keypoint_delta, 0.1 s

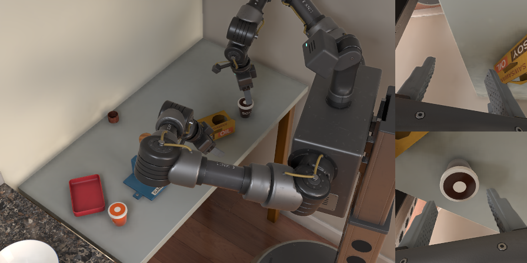R 151 1364 1493, 19 98 2, -15 0 99, 66. L 33 1356 1238, 52 81 29, -48 0 88, 66. Camera 1465, -1 72 69, 100 2 0

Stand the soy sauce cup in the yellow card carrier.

R500503500499500500500500500 L500500500500500500500500500
